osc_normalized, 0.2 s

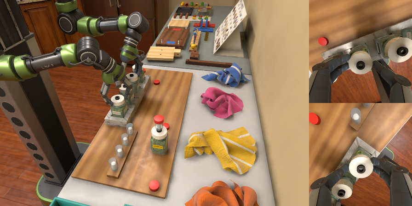R 407 -54 124, 0 -1 -100, -76 -65 0, 50, tips 0 -34 145, 12 32 147, -12 34 147. L 404 126 125, 0 0 -100, -43 -90 0, 51, tips 0 36 145, 12 -32 146, -12 -32 147. Base. Camera 740 -679 650, -21 75 -63, 97 25 -3

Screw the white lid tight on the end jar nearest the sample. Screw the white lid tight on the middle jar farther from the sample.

[-0.003, 0.004, 0.000, -0.002, 0.004, 0.552, 0.12, 0.000, -0.008, 0.000, 0.000, 0.008, 0.000, 0.000, 0.007, 0.000, 0.000, 0.001, 0.002, 0.004, 0.003, 0.548, 0.14, 0.000, 0.000, 0.000, 0.000, 0.000, 0.000, 0.000, 0.000, 0.000, 0.000, 0.000, 0.000]
